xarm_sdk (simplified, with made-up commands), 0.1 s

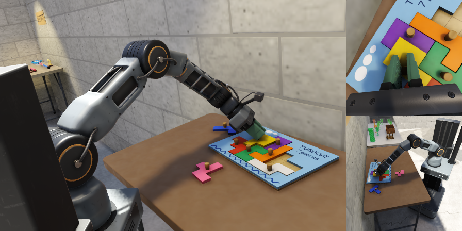R 486 -450 48, -16 -65 -75, -97 23 0, 13. Base. Camera -474 -359 502, 92 18 -34, 13 -98 -16
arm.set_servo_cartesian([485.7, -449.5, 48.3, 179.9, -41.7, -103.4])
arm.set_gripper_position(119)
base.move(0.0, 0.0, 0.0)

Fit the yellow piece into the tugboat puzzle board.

arm.set_servo_cartesian([485.7, -449.5, 44.2, 179.9, -41.7, -103.3])
arm.set_gripper_position(0)
base.move(0.1, 0.0, 0.0)
